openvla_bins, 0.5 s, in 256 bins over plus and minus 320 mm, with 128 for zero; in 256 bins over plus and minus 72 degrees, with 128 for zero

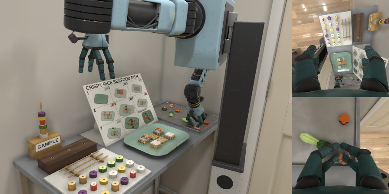R 281 143 1325, 22 78 59, 79 22 -58, 0, tips 19 -9 130, 19 7 129, -19 13 131, -19 -13 130. L -168 -84 809, -4 95 30, -70 -24 67, 112, tips 19 66 131, 19 -66 131, -19 -66 131, -19 66 131. Base. Camera 560, 4 -95 -30

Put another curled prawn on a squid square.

128 125 127 128 128 128 20 128 128 128 128 128 128 128 128 128 128 128 128 128 128 128 128 128 128 255 128 128 128 128 128 128 128 128 128 128 128 128 128 128 128
